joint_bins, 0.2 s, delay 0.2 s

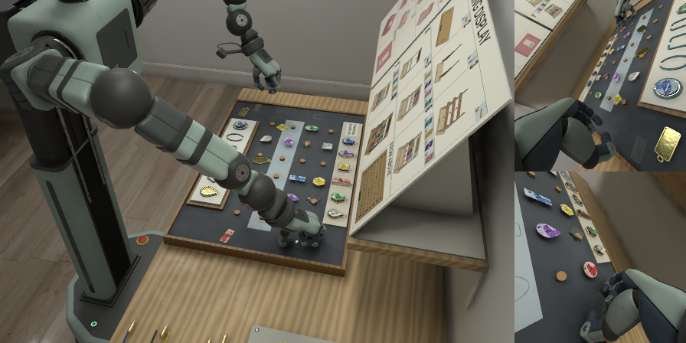R joints 110 28 24 84 5 -1 -52, 599 -219 18, -2 -2 -100, 90 43 -3, 21, tips 14 16 90, 14 62 91, 5 37 62, -9 34 55. L joints 139 67 23 135 31 22 -62, 409 247 83, 0 1 -100, -92 38 0, 7, tips 15 -25 91, 15 -54 92, 5 -36 63, -8 -34 55. Torso joints 763. Base. Camera 705 -895 805, -21 73 -65, 97 26 -3

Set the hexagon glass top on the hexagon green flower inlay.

128 128 128 128 128 128 128 46 128 131 128 128 124 128 128 128 128 128 128 128 128 128 128 128 128 128 128 24 128 128 128 128 128 128 128 128 128 128 128 128 128 128 128 128
